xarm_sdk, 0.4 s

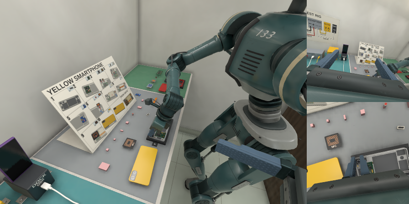R 415 37 36, 35 -9 -93, -26 -97 0, 13. L 334 427 369, 86 -50 -7, -50 -86 5, 110. Base. Camera 412 519 546, 1 -82 -58, -100 -5 6
right.set_servo_cartesian([415.3, 37.4, 35.5, -180.0, -21.2, -15.2])
right.set_gripper_position(103)
left.set_servo_cartesian([334.0, 426.8, 368.7, 146.0, -85.2, 3.9])
left.set_gripper_position(850)
base.move(0.0, 0.0, 0.0)

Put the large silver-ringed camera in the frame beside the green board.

right.set_servo_cartesian([414.6, 37.4, 32.5, -180.0, -21.2, -15.2])
right.set_gripper_position(142)
base.move(-0.2, -0.2, 0.0)
